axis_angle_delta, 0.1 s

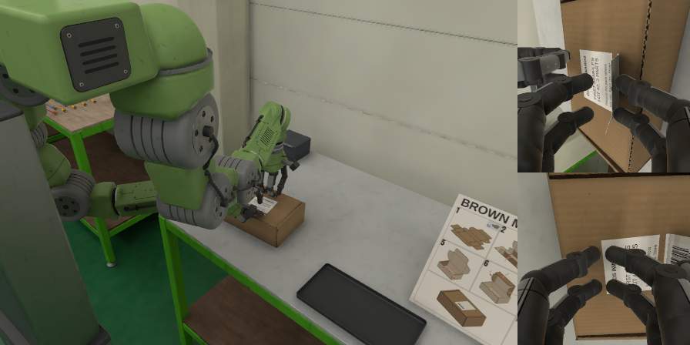R 574 -35 913, 0 0 -100, -100 -1 0, 3, tips 19 -10 147, 18 10 146, -18 10 146, -18 -10 147. L 486 -24 908, 76 0 -64, -64 1 -76, 19, tips 18 18 146, 18 -18 146, -18 -17 146, -18 18 147. Base. Camera -230 -597 1614, 67 51 -54, 61 -79 0

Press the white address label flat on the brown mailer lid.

right position: -1.0 -2.7 -0.2; rotation: -0.02 0.10 -0.99 0.5; gripper: 0.3; thumb: 0.0 0.0 0.0; index: 0.0 0.0 0.0; middle: 0.0 0.0 0.0; ring: 0.0 0.0 0.0
left position: -0.1 0.0 -0.1; rotation: 0.95 0.21 -0.22 0.1; gripper: 1.7; thumb: 0.0 -0.2 0.0; index: 0.0 0.2 0.0; middle: 0.0 0.2 0.0; ring: 0.0 -0.3 0.0
base: 0.0 0.0 0.0
